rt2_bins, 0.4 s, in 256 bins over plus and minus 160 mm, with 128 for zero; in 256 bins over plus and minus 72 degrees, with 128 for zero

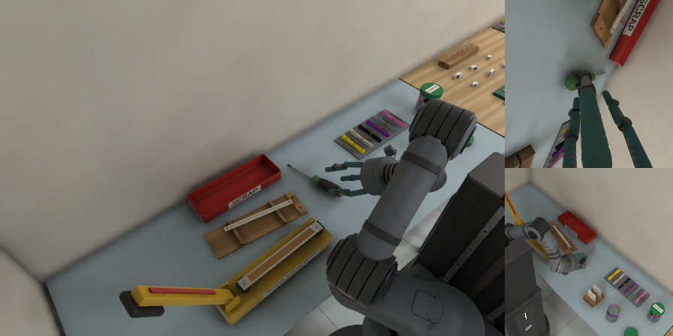R -150 -435 59, 14 -73 -67, 92 -17 37, 61. Base. Camera 452 -4 924, -38 -54 -75, -80 60 -4

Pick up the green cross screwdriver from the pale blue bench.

0 130 115 109 122 127 128 148 128 128 128
